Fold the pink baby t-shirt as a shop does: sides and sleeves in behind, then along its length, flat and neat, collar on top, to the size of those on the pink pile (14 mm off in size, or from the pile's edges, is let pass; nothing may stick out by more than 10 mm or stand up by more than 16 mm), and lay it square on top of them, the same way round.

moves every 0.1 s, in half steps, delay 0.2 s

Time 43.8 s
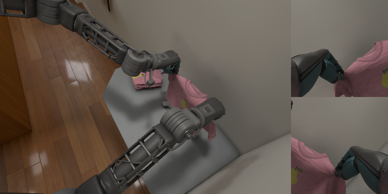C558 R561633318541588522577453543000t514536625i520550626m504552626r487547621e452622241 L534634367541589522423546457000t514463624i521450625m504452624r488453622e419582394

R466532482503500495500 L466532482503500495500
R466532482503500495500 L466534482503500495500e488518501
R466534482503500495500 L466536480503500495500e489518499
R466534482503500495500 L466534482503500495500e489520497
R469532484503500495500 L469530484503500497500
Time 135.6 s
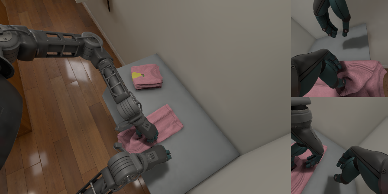C558 R515678289519598509589479540025t515527624i521566625m504567626r488567622e417669225 L502695315489599505410488542034t515478624i521429625m504428626r487428621e439633401

L500504500
hold
hold
hold
hold
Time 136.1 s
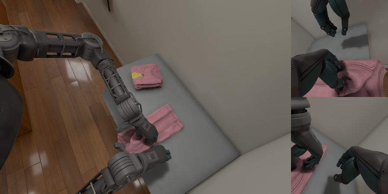C558 R515678289519598509589479540025t515527624i521566625m504567626r488567622e417669225 L502697315489599505410488542034t515478624i521429625m504428626r487428621e438633401

L499500502t500512500i500488500m500488500r500489500
L495500503t500524500i500476500m500479500r500477500
L493502504498500499500t500525500i500473500m500473499r501475500
L494502502t500518500i500482500m500481499r500482500
L494500502499500496500t500510499
L494500502m500497500
L493500504499500498500
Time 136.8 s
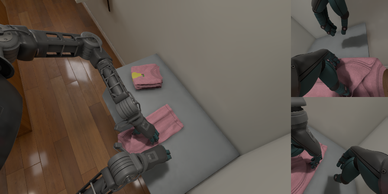C558 R515678289519598509589479540025t515527624i521566625m504567626r488567622e417669225 L500697316489599504410489542087t515504625i521400626m504402625r488402622e437633402

L493500504499500498500r500499500
L495500503
L494502502498500499500
L494500502497500497500
L495500503
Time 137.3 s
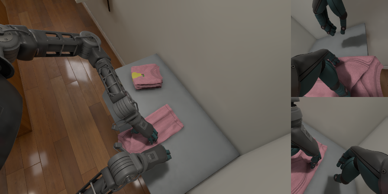C558 R515678289519598509589479540025t515527624i521566625m504567626r488567622e417669225 L499697316492600504410491542094t515508624i521399626m504399625r487398622e436633404

L495500503499500498500
L495500503499500498500
L494500502499500498500
L494502502499500498500
L493502504499500498500
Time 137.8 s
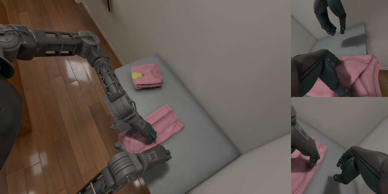C558 R515678289519598509589479540025t515527624i521566625m504567626r488567622e417669225 L498697317494600502410494542094t515508624i521399626m504399625r487398622e434634406

L493500504499500498500
L495500503499500496500
L494500502
L494500502498500499500
L497500503498500499500
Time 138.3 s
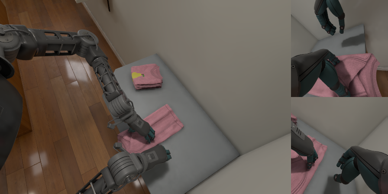C558 R515678289519598509589479540025t515527624i521566625m504567626r488567622e417669225 L496697318496600501409496542094t515508624i521399626m504399625r487398622e432634407

hold
L498500501
hold
hold
L497502503t500505499i500495498m500495500r500495500
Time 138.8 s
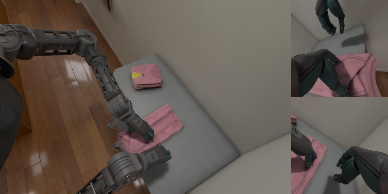C558 R515678289519598509589479540025t515527624i521566625m504567626r488567622e417669225 L495697318497600500409498542094t515508624i521399626m504399625r487398622e431634408

L495502505
L495500503i500496499
hold
hold
hold
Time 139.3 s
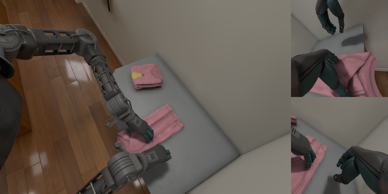C558 R515678289519598509589479540025t515527624i521566625m504567626r488567622e417669225 L494697319497600500409498542096t515512623i521394624m504394625r487393622e430634409

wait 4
R501500502 L500496500
R503500503e511494489 L500492500
R505500505500498500500e518492481 L501486502499498498500
R505500503e520492480 L502480501e504488507
R504502507501498502500e519492487 L501474502499498498500
R506502507e520492489 L501472504499496498500
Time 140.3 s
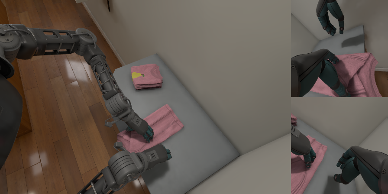C558 R516678290519598508589479540025t515527624i521566625m504567626r488567622e419668223 L494695319498600500409498542096t515513623i521394624m504394625r487393622e430633409

R505500505 L501482504
hold
hold
hold
R503502505501498502500t500499500i500501500r500501500e509494495 L501490504500498500500t500488501i500515501m500512500r500512500
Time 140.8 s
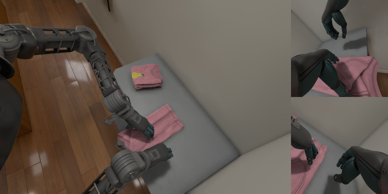C558 R517678291518598509589480541025t515527624i521566625m504567626r488567622e422667221 L495691319499600500408499540096t515513623i521394624m504394625r487393622e430631410

R509502510501496502500e521490492 L502480508500494500500
R512502513501496502500e527488491 L509474516500490500500t500485501i500513500m500512500r500510499
R512502515501496502500e526488495 L511478526500488500500t500487500i500511500m500512500r500510499
R515502517499496502500e524488504 L515478531500484500500t500487500i500513500m500512500r500511500
R515504519499496504500e523490510 L516480537500482500500t500488500i500512500m500512500r500512500
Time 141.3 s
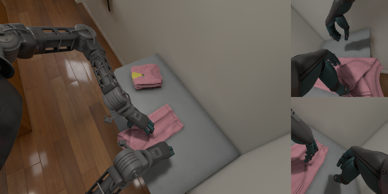C558 R519678293516598510588481543026t515526624i521567625m504567626r488568622e426665220 L496687322499600499406499535074t515498624i521410625m504407625r487406622e430630411

R518504520501494504500e525490508 L522482542500482500500t500489500i500512500m500512500r500512500
R518504520501494504500e528486503 L522484544500482500500t500490500i500512500m500512500r500512500
R518502520501494502500e530482502 L523488541500480500500t500491500i500505500m500512500r500512500
R518502520501496502500e530482502 L523492539502482499500t500492500i500504500m500505500r500505500
R517504518501496504500e530482502 L522498537500484500500t500497500m500504500r500505500
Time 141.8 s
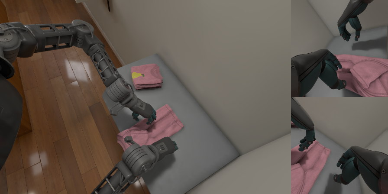C558 R523679298513599510587484547026t515526624i521567625m504567626r488568622e433662221 L501682332499600499402500519036t515480624i521430625m504427625r487425622e428627415

R517504518501494504500e530482502 L524500535500484500500i500501500m500501500
R518504520501494504500e528480505 L523500533498482501500t500495499i500504499m500503499
R518504520501494504500e529480507 L525500533498484501500t500500499i500501500m500501500
R518502520501494502500e529480507 L526500535496484499500t500495499i500503499m500502499
R518502520501494502500e527480507 L528500534494484500500t500501500i500499500m500499500
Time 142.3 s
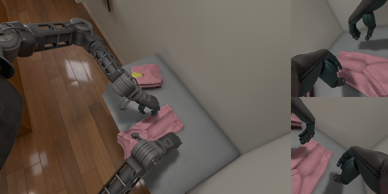C558 R527680304509599511585486551026t515526624i521567625m504567626r488568622e440657222 L507681342499600498400499503025t515473624i521434625m504433625r487432622e427625416

R517502518501496502500e527480507 L525500531494486500500t500501501
R515504517499496504500e522480506 L524500527496488499500i500498501
R512504513e517486508 L520502522496488499500
R511502511501498502500 L519500518496490499500
R509502510501498502500 L514500515498492501500
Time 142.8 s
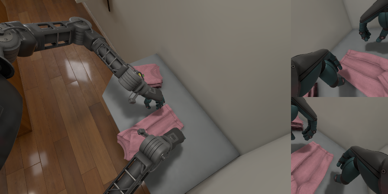C558 R532681309506599511583489555026t515526624i521567625m504567626r488568622e447652224 L513681350500600494400499491026t515474624i521433625m504432625r487432622e426625417

R506500509 L512500513498494501500
R503500505500498500500 L508500508498496501500
R502500501 L505500505
L502500501
hold
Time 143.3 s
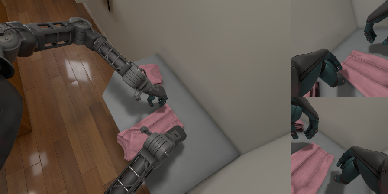C558 R533681311505599511582490556026t515526624i521567625m504567626r488568622e450650226 L517681353500600491401499485027t515474624i521433626m504432625r487432622e426625417

hold
hold
Re492508510
R501500502e481520528
Re470528541
Re467528548
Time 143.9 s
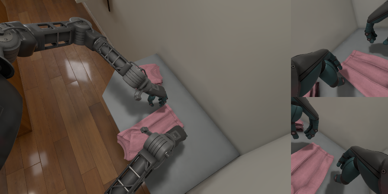C558 R534681311505599511582489557026t515526624i521567625m504567626r488568622e449651227 L517681353500600491401499485027t515474624i521433626m504432625r487432622e426625417

Re466524551
R500500500500500500500e466520552
Re477512537 L500500500499498498500
hold
R499500498 L500500500500500500500
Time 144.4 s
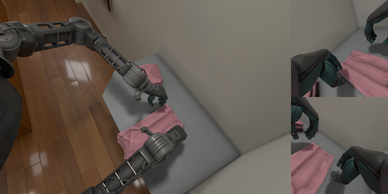C558 R534681311504599512582490556026t515526624i521567625m504567626r488568622e441657239 L517681353500600491401499485027t515474624i521433626m504432625r487432622e426625417

hold
hold
R500500500 L500500500
R503500495 L503500495 B500501501
R505500486500502500500 L507500486500502500500 B499502504
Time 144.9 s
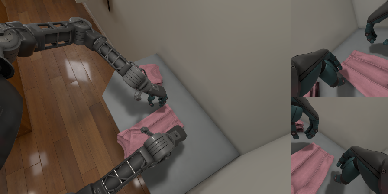C558 R533681311505599512582490556026t515526624i521567625m504567626r488568622e440658241 L517681353501600491401499484027t515474624i521433626m504432625r487432622e426625417

R506500476 L511500478 B498504507
R505500465500504500500 L512500468500504500500 B497506510
R510500458500506500500 L518500460500506500500 B496508513
R513500449500506500500 L523500453500506500500 B496509516
R513500441500506500500 L524500444500508500500 B496511518
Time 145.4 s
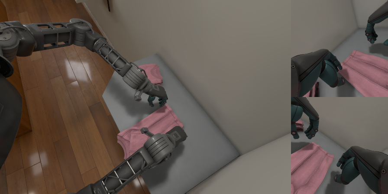C558 R533681310505599512582490557026t515526624i521567625m504567626r488568622e440658241 L517681353501600491401499484027t515474624i521433626m504432625r487432622e426626417

R515498434500508500500 L527500437500508500500 B495512520
R516500429500510500500 L528500435500508500500e543506458 B494513522
R513502426500510500500 L527502431500508500500 B494513523
R515502424500508500500 L530498428499510498500 B495514523
R516500421500508500500 L530500426499510498500 B496514523
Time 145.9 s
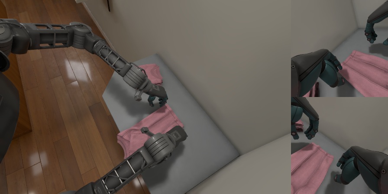C558 R534681310505599512582489556026t515526624i521567625m504567626r488568622e439660243 L517682353500600491401499484027t515474624i521433626m504432625r487432622e425629416

R517500423500510500500 L529498430500508500500 B496514522
R514500428500510500500 L526500433500508500500 B495513522
R511500433500508500500 L524500434500508500500 B496512521
R508502438500506500500 L521502439500508500500e532496458 B497512519
R512498443500506500500 L522498449500508500500 B497511516
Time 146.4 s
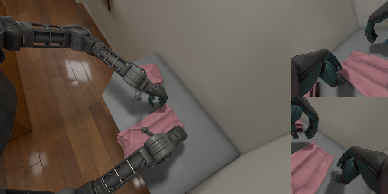C558 R534681311505599512582489556026t515526624i521567625m504567626r488568622e438661245 L517681353501600491401499484027t515474624i521433626m504432625r487432622e423631414

R510498454500506500500 L518498458 B498509514
R504502462 L509502464500504500500 B499507511
R505500472500504500500 L510500475 B499505508
R504498482 L506500484 B499503505
R500500494 L502500493
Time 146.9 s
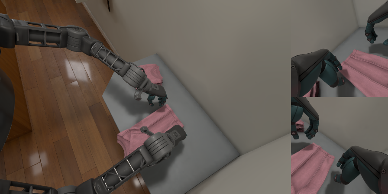C558 R533681312505599512581489557026t515526624i521567625m504567626r488568622e438661246 L517681354500600491401499484027t515474624i521433626m504432625r487432622e421631412

L501500498
R502500499
hold
hold
hold
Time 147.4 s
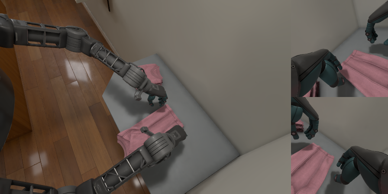C558 R534681311505599512582489557026t515526624i521567625m504567626r488568622e438661246 L517681353500600491401499484027t515474624i521433626m504432625r487432622e421631411

R503500505501498502500 L504500501
R507500511499496502500 L509502502498500501500
R513500519497494505500 L516502504496498501500
R518502528498492507500 L523504508497498503500
R525504539499490511500 L530508511497498503500
